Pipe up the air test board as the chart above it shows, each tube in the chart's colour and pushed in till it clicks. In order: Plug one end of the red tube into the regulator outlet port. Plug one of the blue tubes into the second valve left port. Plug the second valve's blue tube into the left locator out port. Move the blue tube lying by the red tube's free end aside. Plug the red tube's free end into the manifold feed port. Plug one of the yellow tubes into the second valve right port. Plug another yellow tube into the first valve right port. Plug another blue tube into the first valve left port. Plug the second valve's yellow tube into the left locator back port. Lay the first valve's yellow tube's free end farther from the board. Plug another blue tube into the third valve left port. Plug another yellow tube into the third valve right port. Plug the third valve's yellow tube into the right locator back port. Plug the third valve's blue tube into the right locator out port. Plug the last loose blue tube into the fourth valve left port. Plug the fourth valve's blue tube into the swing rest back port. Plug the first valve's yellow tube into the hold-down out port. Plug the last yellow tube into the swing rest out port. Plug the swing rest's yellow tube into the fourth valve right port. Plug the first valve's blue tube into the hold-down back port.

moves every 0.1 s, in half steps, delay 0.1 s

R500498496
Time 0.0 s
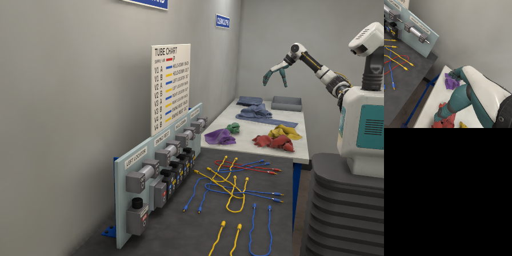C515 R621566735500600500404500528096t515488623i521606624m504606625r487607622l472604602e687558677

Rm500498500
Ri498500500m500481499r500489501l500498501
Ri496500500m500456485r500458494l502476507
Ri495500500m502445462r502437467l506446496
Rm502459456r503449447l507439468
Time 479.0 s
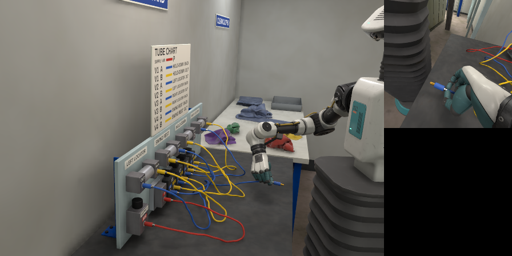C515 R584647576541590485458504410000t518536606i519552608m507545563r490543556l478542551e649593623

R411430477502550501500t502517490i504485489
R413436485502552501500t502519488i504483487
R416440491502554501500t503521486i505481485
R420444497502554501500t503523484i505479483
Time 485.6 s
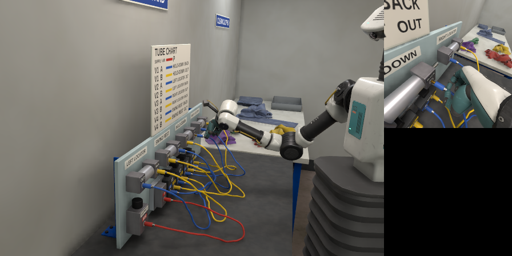C515 R518621639455589504509500600000t517537607i519552609m507545562r490543556l478542551e609612593

R496496500
R496496500t503516491i504485489
R496496500t503518489i504483487
Rt504521487i505481485
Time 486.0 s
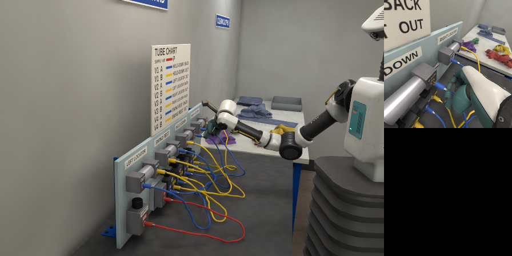C515 R518621639455589504509500600000t517537607i519552609m507545562r490543556l478542551e609612593

Rt504523485i505479483
Rt505525482i506478480
Rt505526481i506477479
hold
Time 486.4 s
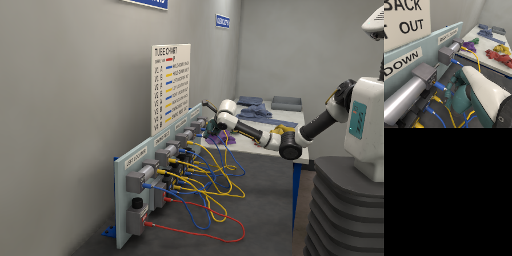C515 R518621639455589504509500600000t517537606i519552608m507545562r490543556l478542551e609612593

hold
R489496500
R483494499
R476492500
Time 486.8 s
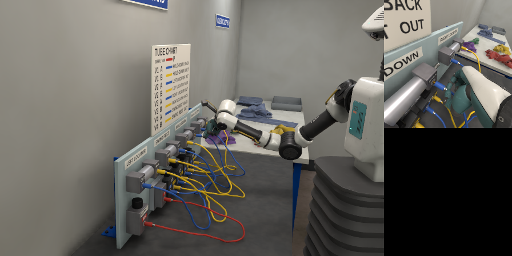C515 R517621640455589504509500600000t517538606i519552608m507545562r490543556l478542551e607611592

R472492503
R470494504
R472498503
R475498502t505525482i506477480
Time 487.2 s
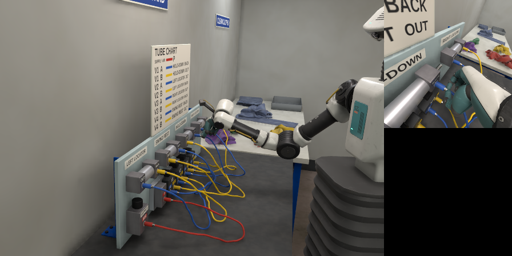C515 R515621640455589504509500600000t516538606i519552608m507545562r490543556l478542551e605610591

R474500504
R475500506
R475500506
R483498503
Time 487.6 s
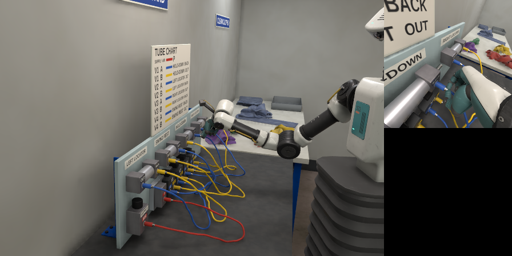C515 R515621640455589504509500600000t517537606i519552608m507545562r490543556l478542551e604610591

R494496499
R502496496
R507494494
R505494494
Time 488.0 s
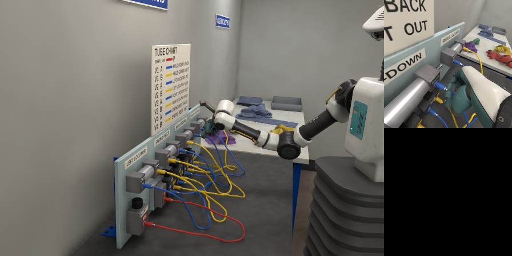C515 R515621640454589504508500600000t517538606i519552608m507545562r490543556l478542551e607611592

hold
hold
R507496494t504524484i505478482
R509496495t504520487i505481485r500501499l500500499
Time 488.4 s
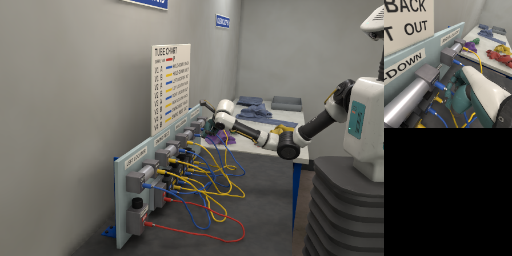C515 R516621640454589504509500600000t517538606i519552608m507545562r490543556l478542551e607611592

R511496496t503517489i504483487
Rt504520487i505481485
R511496496t504522484i505479482l501500500
Rt505524482i506477480
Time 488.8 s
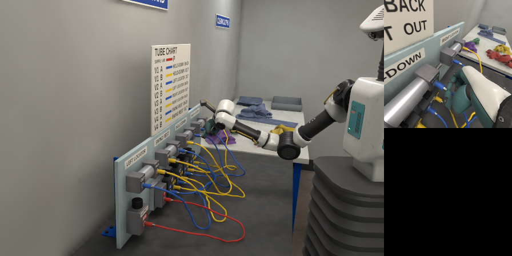C515 R516621640454589504509500600000t517538607i519552609m507545562r490544555l478542550e608611593

Rt505525481i506476479l501500501
hold
hold
R508496497t504523484i505479482m500499501r500499501
R505496498t502512492i502491491m500499505r500498504l500500503
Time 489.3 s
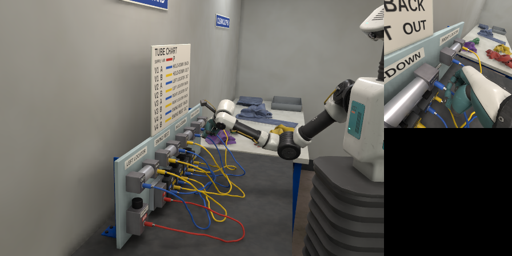C515 R516621640455589504509501600000t517538607i519552609m507545563r490543556l478542551e608611593

Rt501498499i499507498m500499507r500499505l501498506
R503496497t500491501i498512499m500498509r500498505
R503494497t500489502i498512500m499499508l500499503
Rt500491502m499500502r500500502l500500502
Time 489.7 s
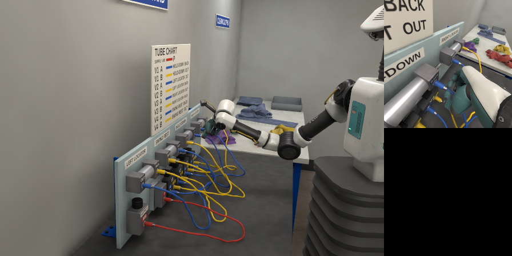C515 R516621639455589504509500600009t517529608i518564608m506543573r490541562l478540556e607611592

R503494499t500498499i500502500m500501502r500500502l500500502
R503492499r500500502
R508484497m500500502r500500502
R517474492503500499500r500500502l500500501
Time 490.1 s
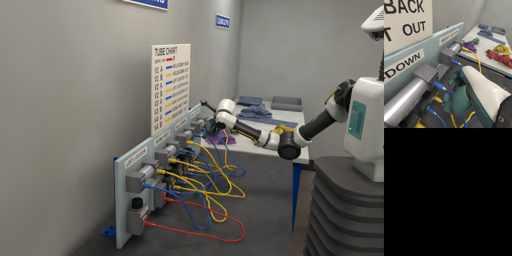C515 R517619639455589504509500600011t518529606i518565608m506543574r490541564l478540558e608611593

R534458487506502501500
R554442483513502501500r500499501
R580440473521504503500r500499501l501499501
R604446464527504503500
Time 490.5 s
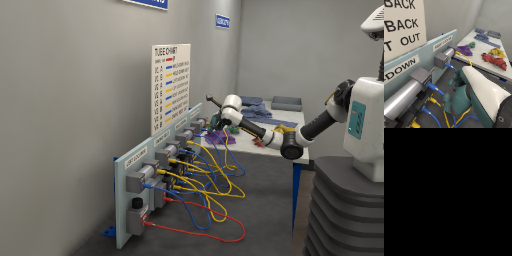C515 R526610637454588512510492599010t518529606i518565608m506543574r490540566l478540559e614613596

R616454458530504502500
R616460458530504502500
R597468465525504503500
R571476473516504503500
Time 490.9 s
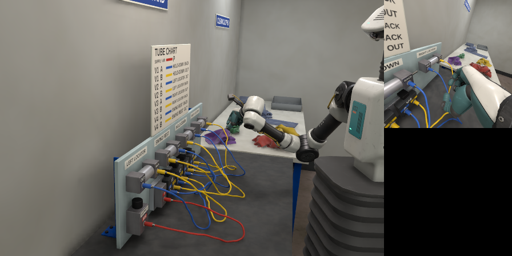C515 R550602630452582531514472595010t518529606i518565608m506543574r490540566l479539560e632617600

R543484482510502502500
R523490488
R509494495503500499500
hold
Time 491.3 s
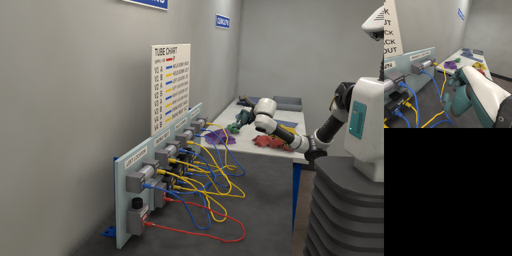C515 R555600628452581534515469594010t518529606i518565608m506543574r490540566l479539560e638616602

hold
R500498496
hold
hold
hold
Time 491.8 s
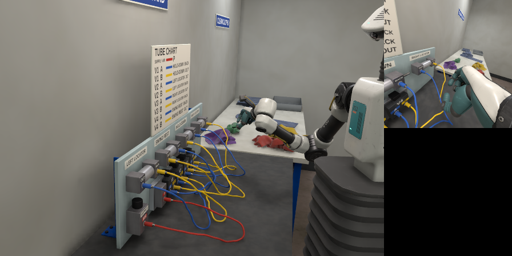C515 R555600628452581534515469594010t518529606i518565608m506543574r490540566l479539560e638616602

hold
R497498497
R495498496
hold
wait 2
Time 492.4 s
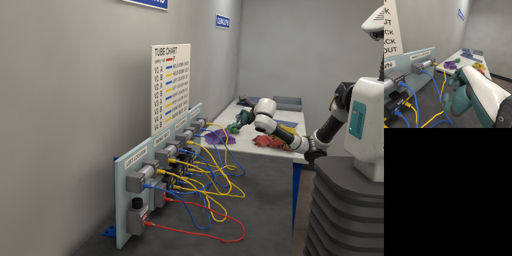C515 R554601628452581534515469594010t518529606i518565608m506543574r490540566l479539560e637617601

hold
hold
hold
hold
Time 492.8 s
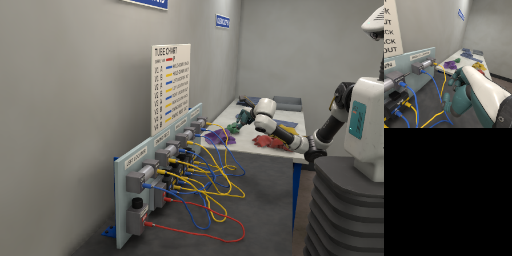C515 R554601628452581534515469594010t518529606i518565608m506543574r490540566l479539560e637617601

hold
hold
hold
hold
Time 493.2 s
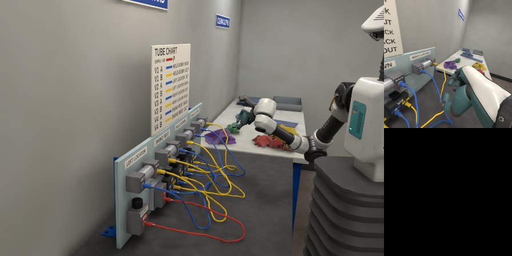C515 R554601628452581534515469594010t518529606i518565608m506543574r490540566l479539560e637617601

done
